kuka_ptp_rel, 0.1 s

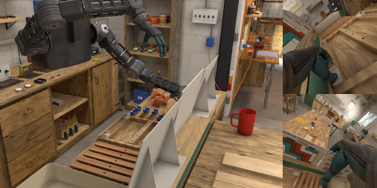R joints 121 17 -100 84 -95 77 -112, 593 10 590, 0 0 -100, 100 0 0, 96, tips 15 -12 123, 21 106 124, 4 106 125, -13 107 122. L joints 31 27 -15 47 73 -79 -97, 554 332 68, 1 -8 -100, -18 98 -8, 48, tips 20 -16 124, 24 -78 125, 6 -79 125, -10 -40 65. Torso joints 603. Base. Camera 1283 -1053 866, -54 76 -35, 81 58 2

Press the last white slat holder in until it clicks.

R: PTP_REL {A1 -0.01, A2 -0.07, A3 0.01, A4 -0.12, A5 -0.01, A6 -0.03, A7 -0.03}
L: PTP_REL {A1 -0.42, A2 0.41, A3 0.17, A4 1.51, A5 0.03, A6 -0.44, A7 0.96}
L: GRIP(50.2)
